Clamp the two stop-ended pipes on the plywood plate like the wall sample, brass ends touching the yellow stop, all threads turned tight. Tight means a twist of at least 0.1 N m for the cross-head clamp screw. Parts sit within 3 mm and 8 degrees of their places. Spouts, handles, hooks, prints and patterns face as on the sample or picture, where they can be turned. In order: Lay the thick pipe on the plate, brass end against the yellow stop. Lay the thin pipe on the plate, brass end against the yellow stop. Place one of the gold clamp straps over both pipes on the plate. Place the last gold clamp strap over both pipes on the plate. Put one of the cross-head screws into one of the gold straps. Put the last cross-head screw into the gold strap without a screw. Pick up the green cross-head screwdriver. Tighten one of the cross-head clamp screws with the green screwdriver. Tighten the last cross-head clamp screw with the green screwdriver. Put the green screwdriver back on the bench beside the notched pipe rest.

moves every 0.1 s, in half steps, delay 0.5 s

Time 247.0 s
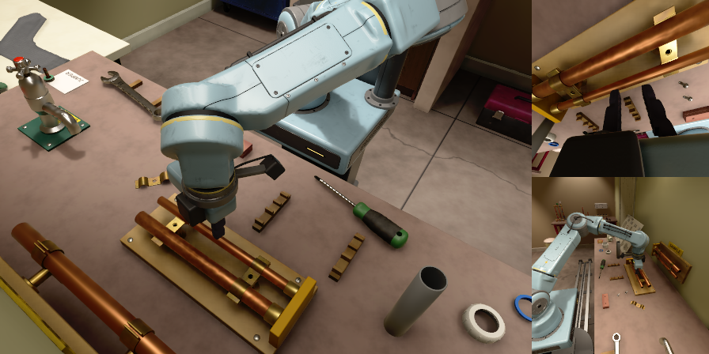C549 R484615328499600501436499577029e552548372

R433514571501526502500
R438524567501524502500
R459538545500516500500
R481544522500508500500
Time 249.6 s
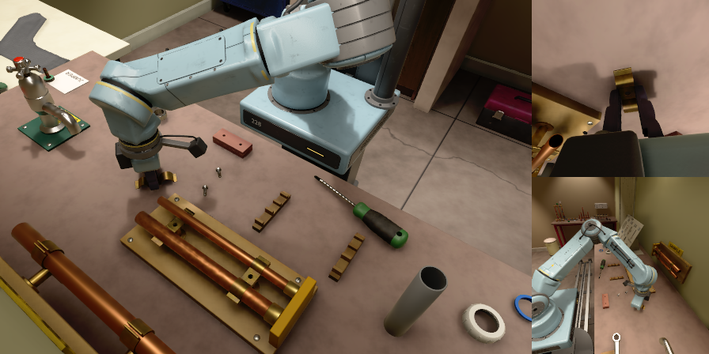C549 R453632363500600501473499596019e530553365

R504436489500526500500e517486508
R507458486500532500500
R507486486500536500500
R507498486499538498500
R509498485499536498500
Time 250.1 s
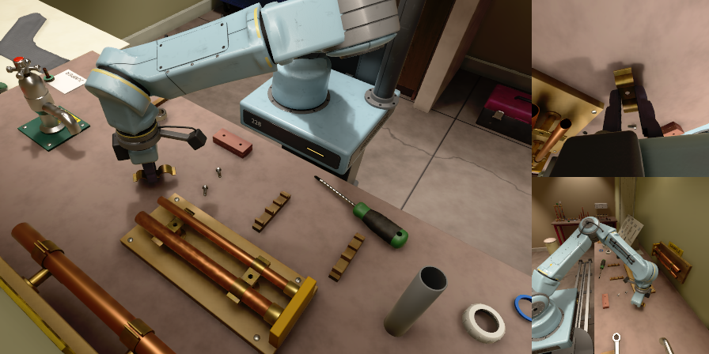C549 R453625363500600501476499597019e531550367

R507498486500536500500
R506498484500538500500
R506498484500538500500
R509498485500536500500
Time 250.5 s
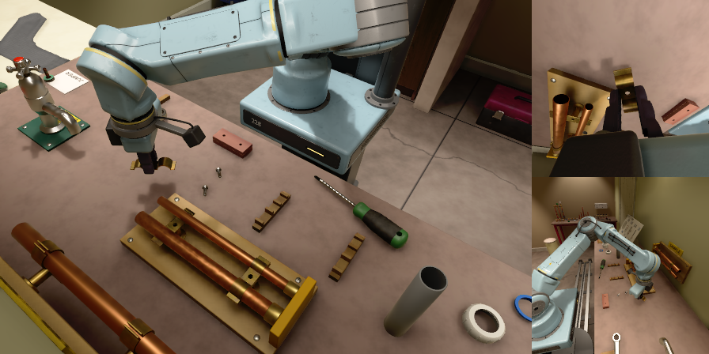C549 R455618360500600501502499600019e534550367

R509498485500536500500
R507498486500536500500
R507498486500536500500
R507496486500536500500
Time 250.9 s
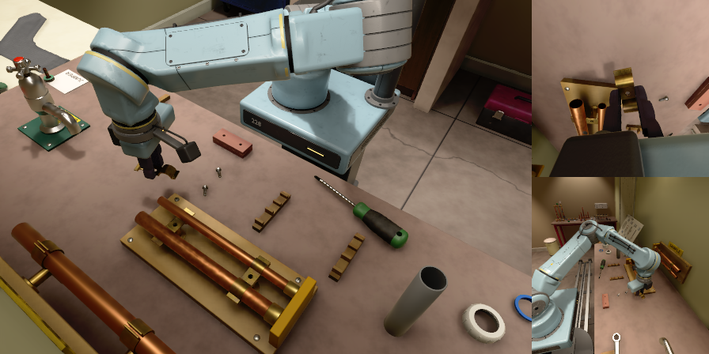C549 R456617357500600501530499595019e537555364

R507498486500538500500
R507498486500538500500
R508498483500536500500
R507496486500536500500e504506498
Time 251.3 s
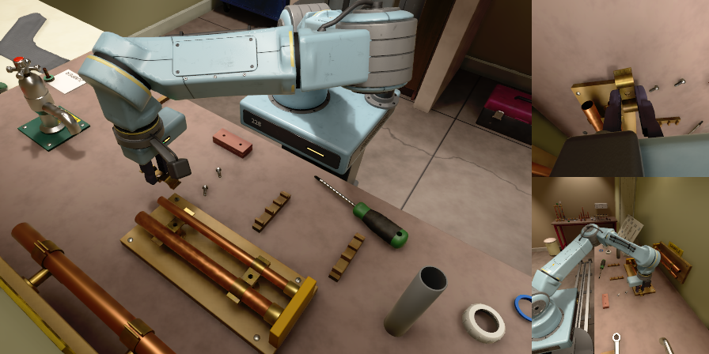C549 R458616353500600501556499583019e539561362

R507498486500536500500e504502500
R507496486499536498500e504508498
R509498485500536500500e504504500
R507498486500538500500e504500500
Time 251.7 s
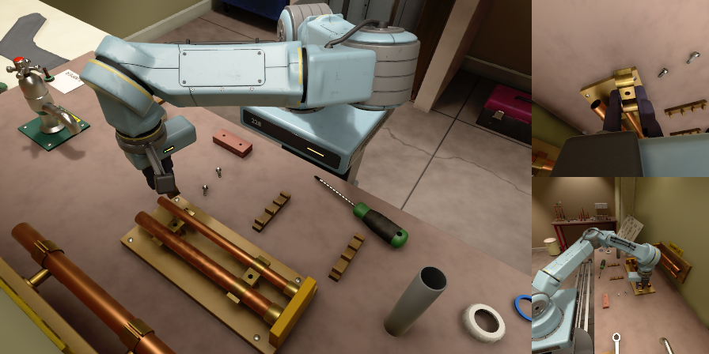C549 R459616350499600501577500564019e540566360

R509496485498536501500e504500500
R506498484498536501500e505498502
R509498485500538500500e504504500
R507496486500536500500e502502499
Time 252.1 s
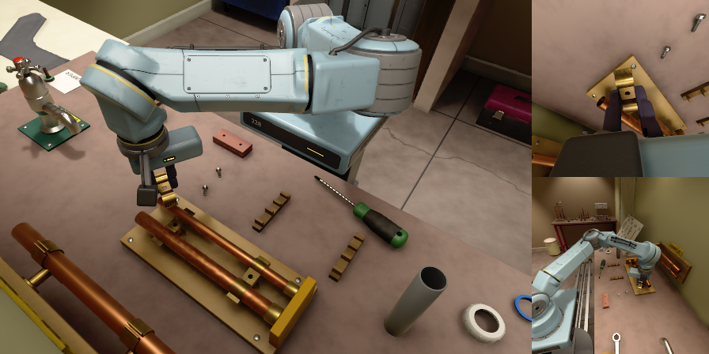C549 R461615347500600501592499540019e541568360

R507498486500536500500e503498501
R507496486500538500500e502502499
R508498483500538500500e503498501
R509498485500536500500e503498501
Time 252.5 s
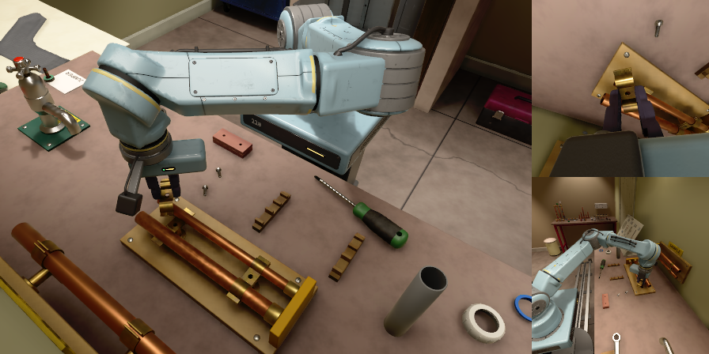C549 R463615344500600501599500512019e543568360

R507496486500536500500e504502500
R507498486500536500500e503498501
R507498486498536501500e502502499
R507498486498536501500e504504498
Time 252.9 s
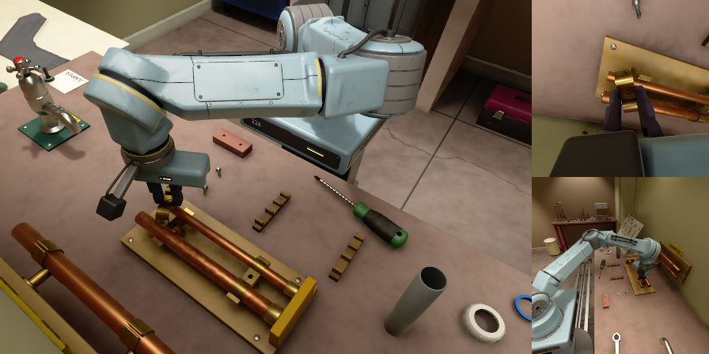C549 R464614340500600501599501483019e543569360

R506510489500528500500e504506498
R506520493500518500500e501508497
R503516497500508500500
hold
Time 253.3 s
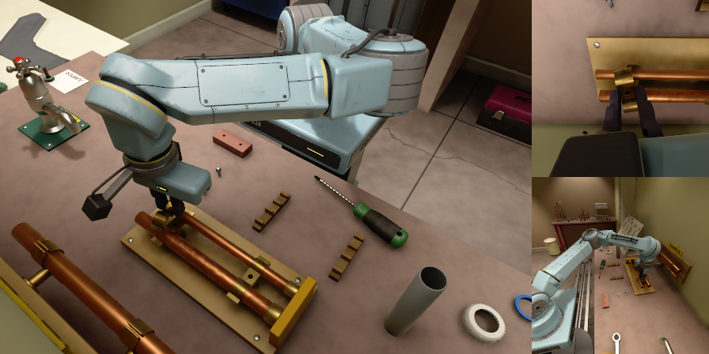C549 R466614337500600501590501456019e544568360

hold
R500506500
R498512501e498496501
R498516501e499490503
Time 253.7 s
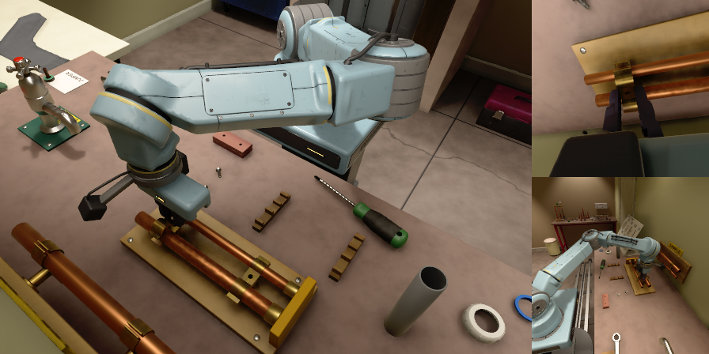C549 R467616335499600501580501441019e545570359

R498514501500502500510e499492503
R498510501500500500507
R497502503
hold
hold
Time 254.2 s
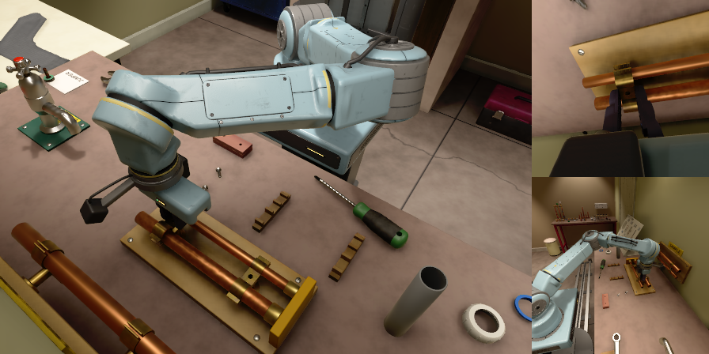C549 R467618335500600501580501440019e545570359

hold
hold
hold
R501478502498498501500
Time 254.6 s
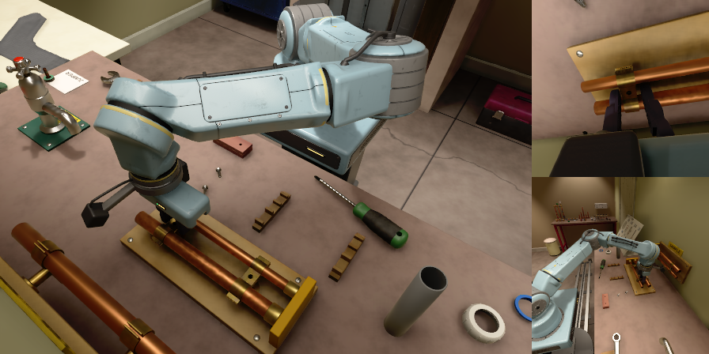C549 R466620335500600501580501440026e544569360

R501460508494496501500
R506472524487488501500
R509496535479478503497
R512510541476474504500
R512512543476472506495
R512516543476472506500
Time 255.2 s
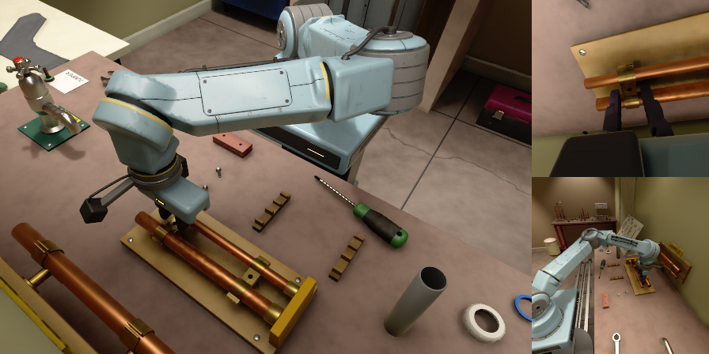C549 R466616336499600499581500441026e544568360

R512514543477474508500
R510516542477476508500
R512514541476476511497
R510514542477476512500
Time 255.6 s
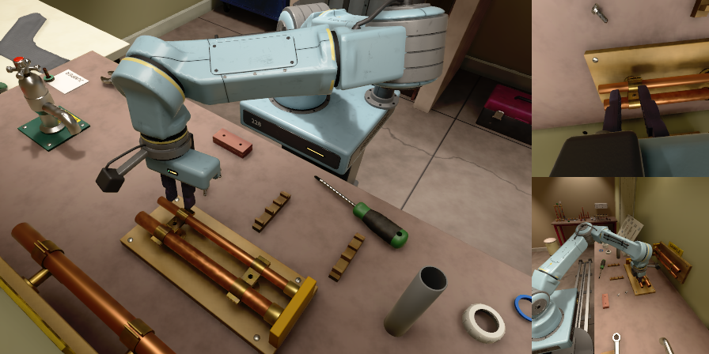C549 R469616344498599484589494456021e549560364

R512514541479476512500
R508522532484482509500
R504526520490490507500
R503518507
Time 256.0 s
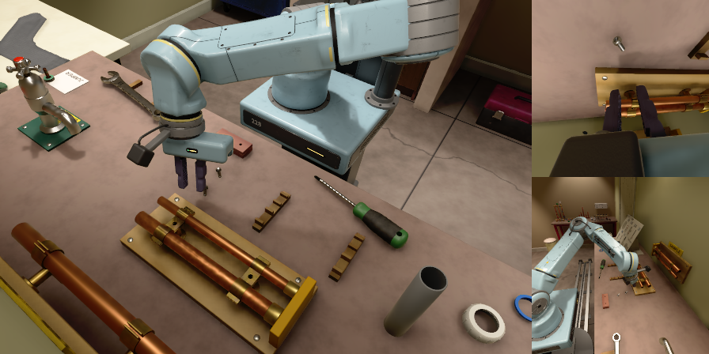C549 R471619353498594466597494476019e552553368

hold
hold
hold
R503504497500492500500
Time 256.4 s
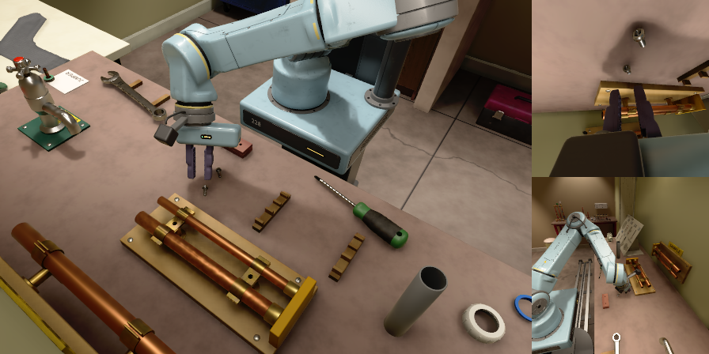C549 R474623361496588452600499491018e550547372

R505510496500486500500
R505518498499488498500
R505524498499490498496
R504524498500494500500
R504518500
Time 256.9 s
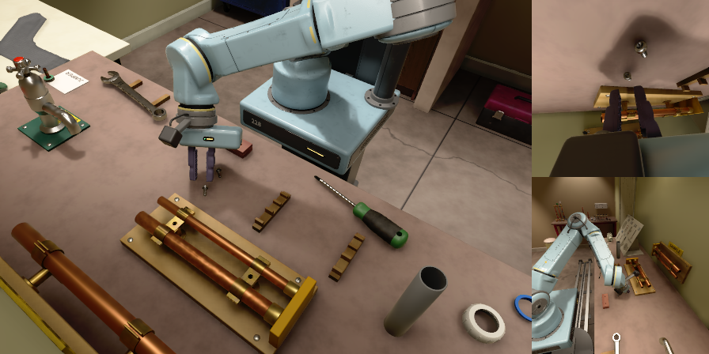C549 R474625361496587451600500492018e549547371

R504510500
hold
hold
R500502500500500500486
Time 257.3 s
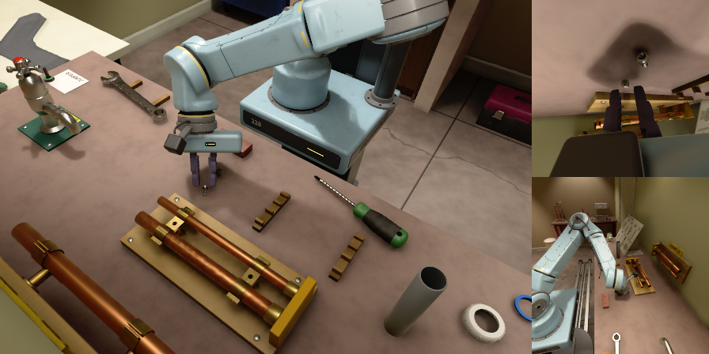C549 R475629361501587451600499501017e546547370

hold
hold
hold
hold
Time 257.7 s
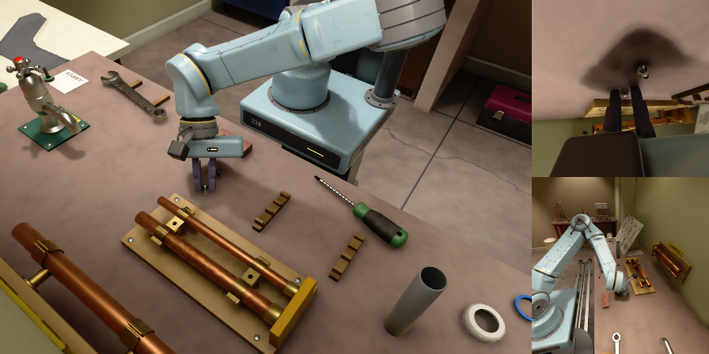C549 R476631361502587451600499502014e546549369

hold
hold
hold
R500476500
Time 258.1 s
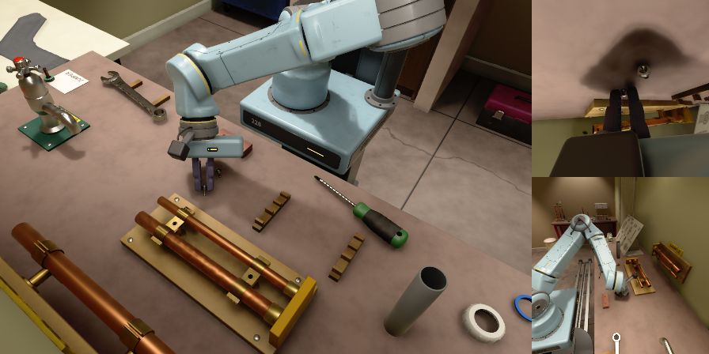C549 R476631361501587451600500502009e545549369

R501448497499498503500
R500426496500490509500
R499420492498482516500
R497444488498476521500
R496474486498472525500
R497494484498472525500
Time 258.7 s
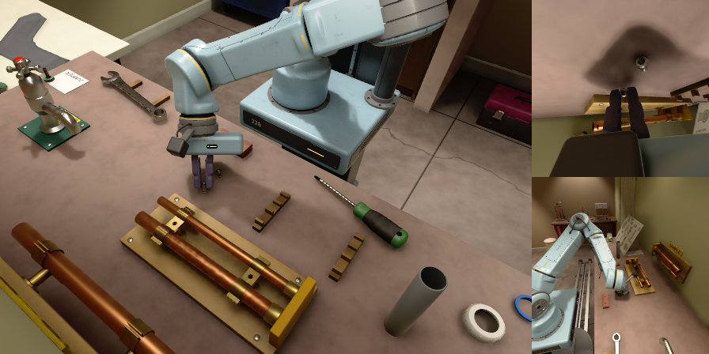C549 R476627360501587451600500502009e546547370

R498498486498472525500
R496500486501472526500
R496500486501472526500
R498500486501472526500
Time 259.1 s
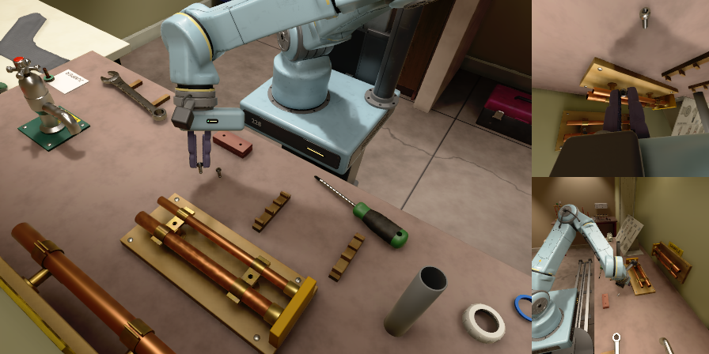C549 R475614358498587450598513518009e551538378

R498500486501474526500
R498500486501474526500
R498500486501472526500
R496500486502472525500
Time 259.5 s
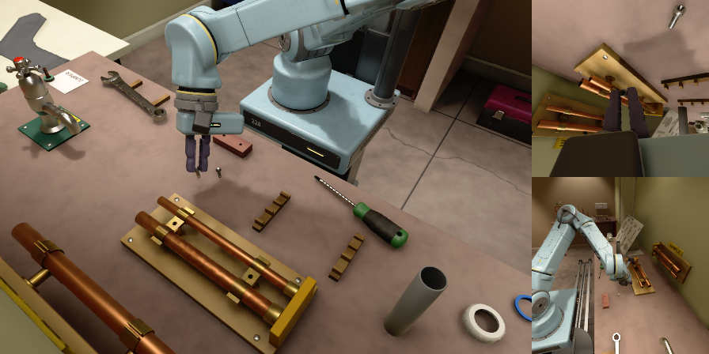C549 R474613355492585449587531538009e554539379

R496498486503474527500
R496498486503474527500
R498500486503474527500
R499500487505474526500
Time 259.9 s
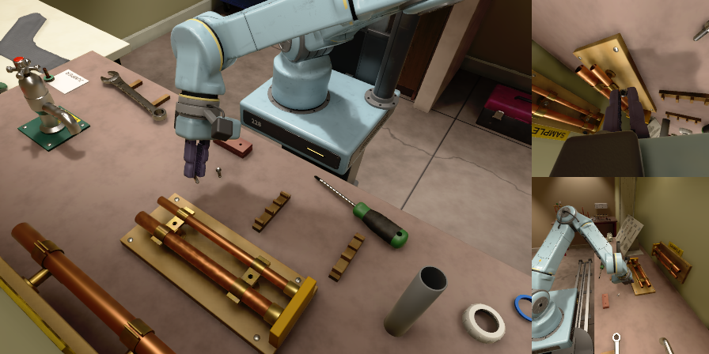C549 R474613352487584447570546555009e556540378

R499500487505474526500
R496498486505474526500
R496500486505474526500
R498500486506474528500
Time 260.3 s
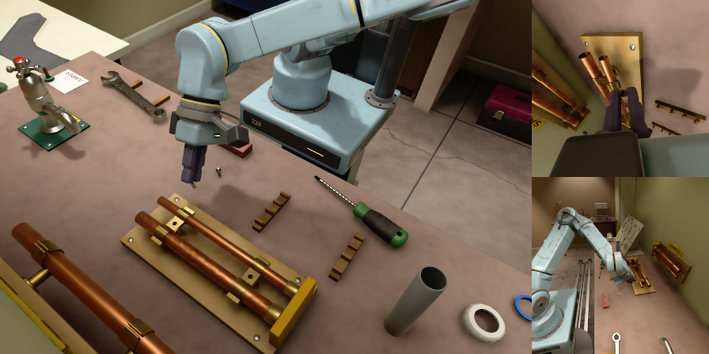C549 R473613349481582445546556569009e559542378

R498500486506474528500
R498498486506476528500
R497498488508476527500
R498498486508476527500
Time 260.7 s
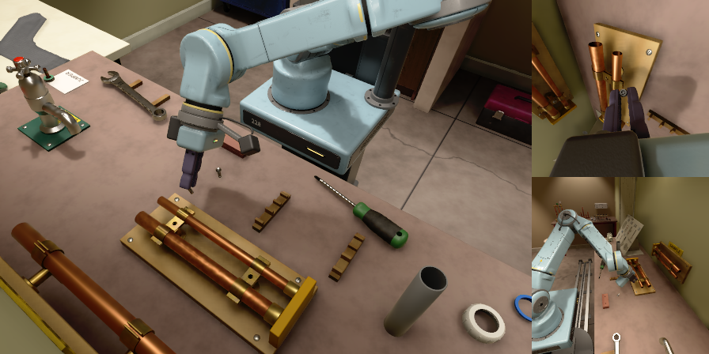C549 R472613346476580444519560578009e561545377

R496498486508476527500
R498500486508476527500
R498500486508476527500
R496500486509476529500
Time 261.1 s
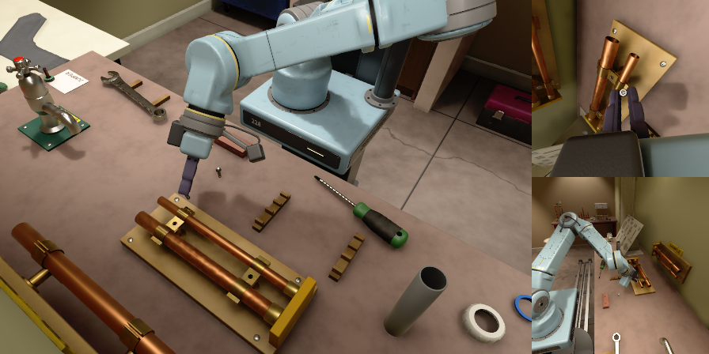C549 R472613343471577443491557582009e564548376

R497498488510476528500
R499498487510476528500
R498498486510478528500
R498500486510478528500
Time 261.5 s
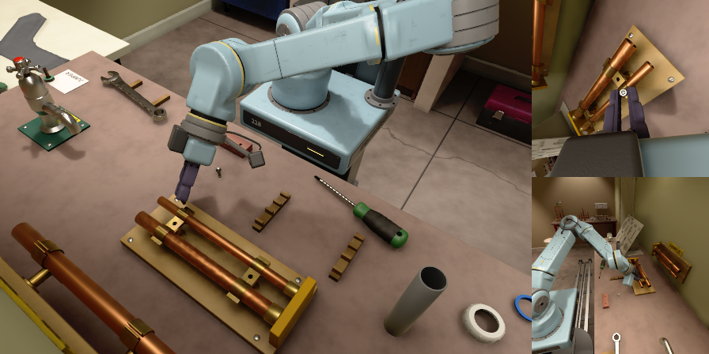C549 R471612340466574442464547581009e567552374

R496500486510478528500
R496498486510478528500
R498500486512480527500
R500512489510484522500e505518496
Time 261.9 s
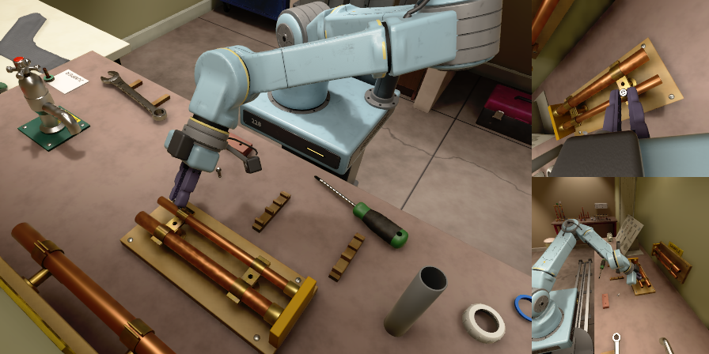C549 R471612337461571441441530575009e570558373

R499520494507490515500e501510497
R497514499502496505500
R500506500501498502500
hold
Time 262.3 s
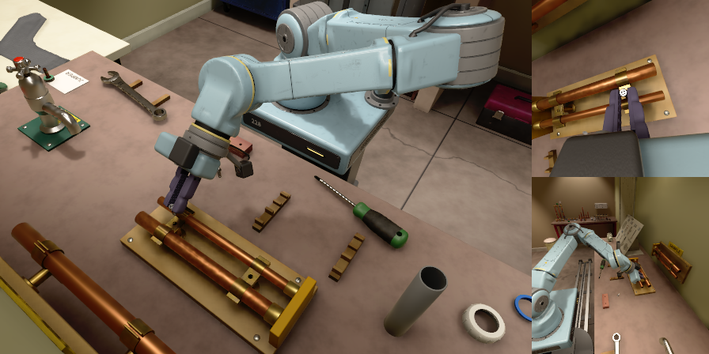C549 R470612334456567440425509565009e572564371

hold
R500500500498504495500
R502502499496508491500
R502506499497506493500e499490503
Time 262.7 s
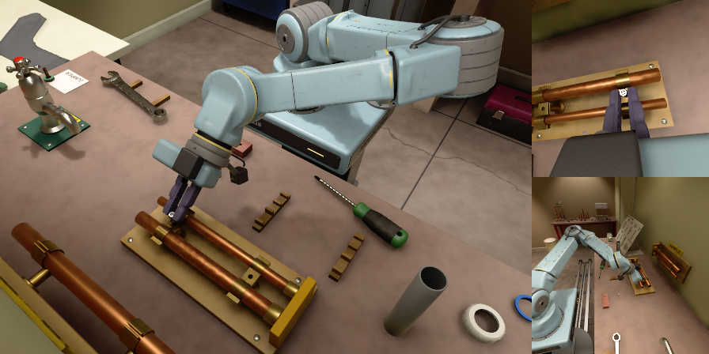C549 R469615333455566440420500560009e573567370

R500508500e495486502
R498508501e495484502
R500508500e497486503
R500506500e501494502
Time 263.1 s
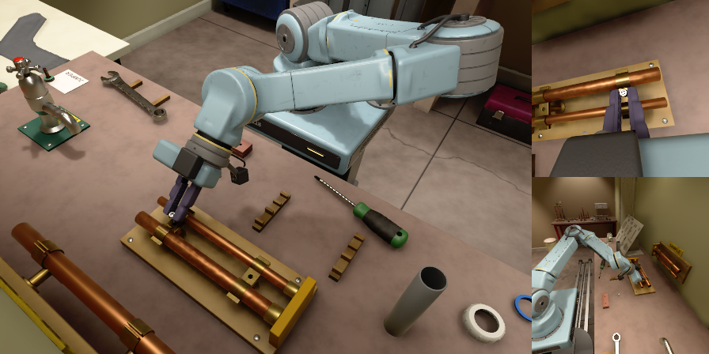C549 R470615333455566440421502562009e573567370

Re498498501
hold
R500500500
hold
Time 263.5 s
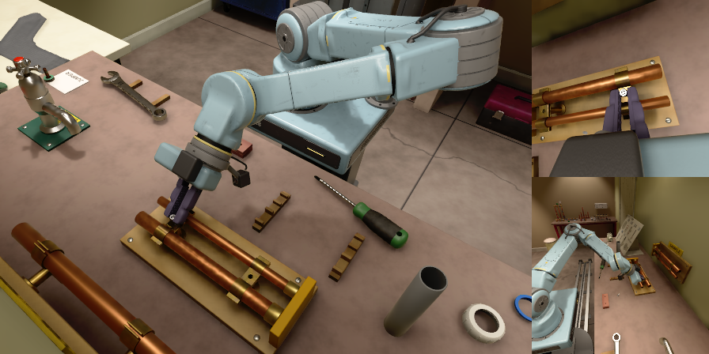C549 R470616332455567440422504563009e572564370

R500502500
R500504500500500500510
R500504500500500500506
R502500499
R502500499
hold
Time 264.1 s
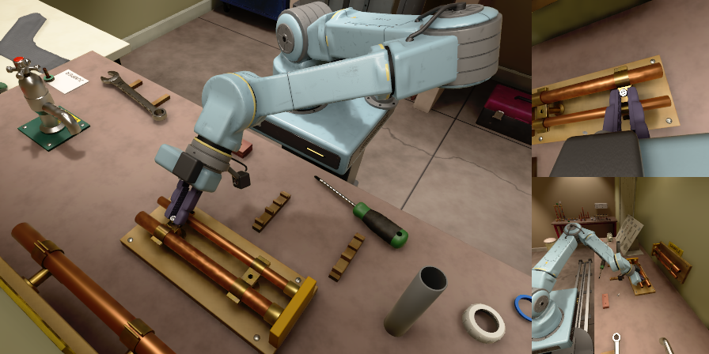C549 R470617332455567440422504563009e571563371

hold
hold
hold
R501478502499502498500
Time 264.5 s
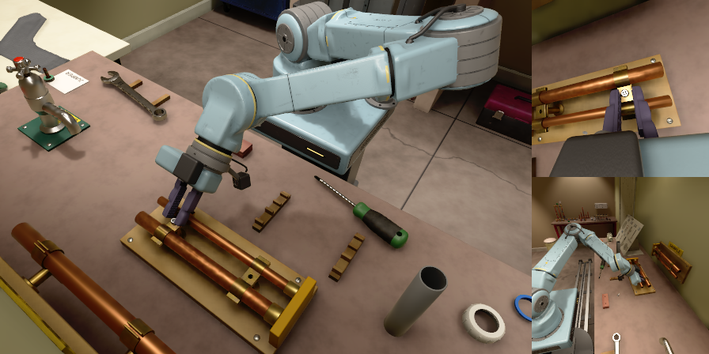C549 R470618332455567440422504563016e572564371

R500458504498504495500
R503466512495510485500
R503490516493516475500
R504502520491518471500
R504506520491520471500
R504506520493520470500
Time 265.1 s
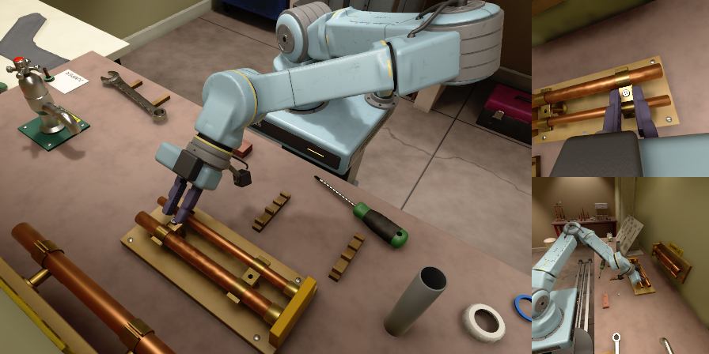C549 R470614333455567440423505564015e572562371

R503506521493520470500
R503506523493520470500
R505508522493520470500
R504506520494520472500
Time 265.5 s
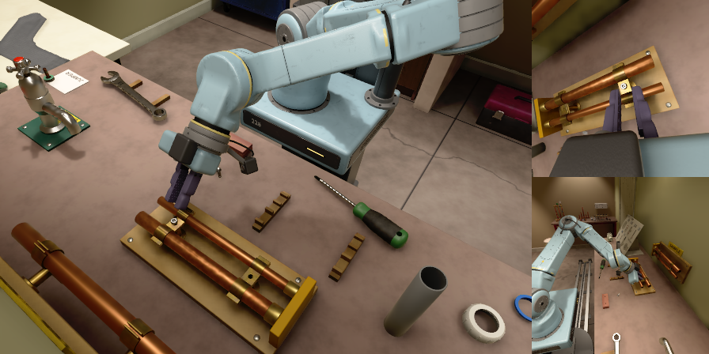C549 R471612336461571441434523571015e569553375

R504506520496520471500
R504506520496520471500
R503508521496522471500
R505506522498522470500
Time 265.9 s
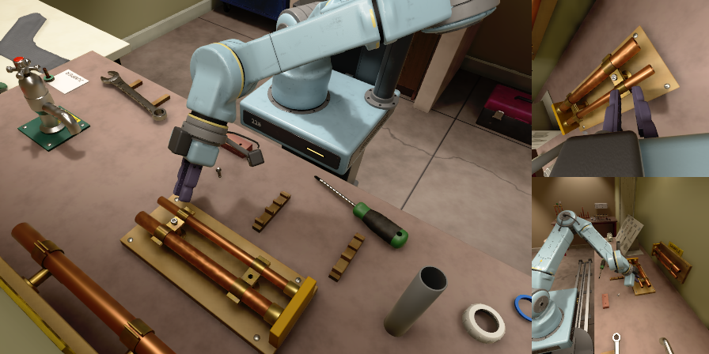C549 R472613341469576443453540579015e564546377

R505506522499522472500e476474511
R504506520499522472500e475478509
R504506520499522472500
R504506520499522472500
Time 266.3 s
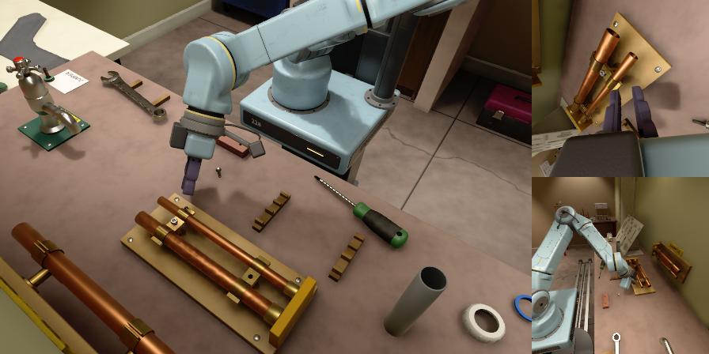C549 R473615346476579444476551583015e560541379

R504506520500522471500
R503506521501524473500
R505506522501524473500
R505506522501522473500
